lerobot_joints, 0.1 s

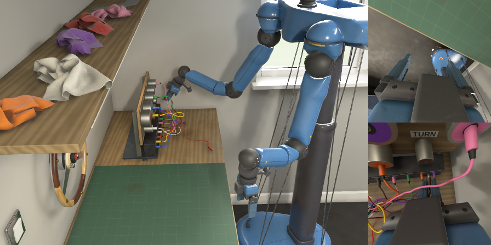R joints 45 22 84 4 -73 -35, 523 -635 1011, 43 -34 -83, -23 -94 27, 11. L joints 25 9 105 0 -114 -25, 440 387 981, 0 0 -100, 0 -100 0, 94. Torso joints 801. Base. Camera 928 1390 1958, -21 -85 -48, -97 26 -3
{"right_j1.pos": 44.8, "right_j2.pos": 22.5, "right_j3.pos": 83.9, "right_j4.pos": 3.6, "right_j5.pos": -73.2, "right_j6.pos": -35.3, "right_grip.pos": 12, "left_j1.pos": 25.4, "left_j2.pos": 8.7, "left_j3.pos": 104.9, "left_j4.pos": 0.0, "left_j5.pos": -113.6, "left_j6.pos": -25.4, "left_grip.pos": 100, "t1.pos": 800.6, "forward.pos": 0.0, "left.pos": 0.0, "turn_left.pos": 0.0}

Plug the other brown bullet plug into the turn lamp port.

{"right_j1.pos": 43.3, "right_j2.pos": 24.8, "right_j3.pos": 78.2, "right_j4.pos": 2.4, "right_j5.pos": -68.7, "right_j6.pos": -33.0, "right_grip.pos": 0, "left_j1.pos": 25.5, "left_j2.pos": 8.7, "left_j3.pos": 104.9, "left_j4.pos": 0.0, "left_j5.pos": -113.6, "left_j6.pos": -25.5, "left_grip.pos": 100, "t1.pos": 800.6, "forward.pos": 0.1, "left.pos": -0.1, "turn_left.pos": 0.0}
